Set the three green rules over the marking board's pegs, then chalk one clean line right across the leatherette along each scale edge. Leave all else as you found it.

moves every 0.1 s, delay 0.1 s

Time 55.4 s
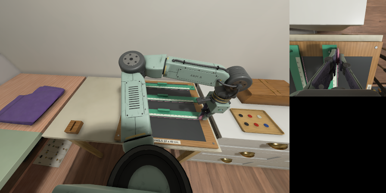C549 R580615317503600500495500400006e489553331 E505548

R497484496
R495483499500500501500
R496489500500500502500
hold
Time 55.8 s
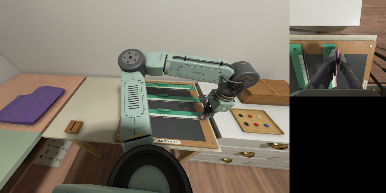C549 R580609316503600500494500400006e489550331 E505548

hold
R500500500
R499499500
R494493501500498501500
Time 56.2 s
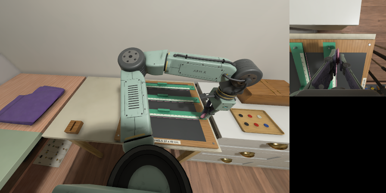C549 R579608316502600500494500400006e489550330 E505548

R485487502500496502500
R469487504500492501500e470490490
R456492506500489501500e454492486
R446496508500486500500e445499482
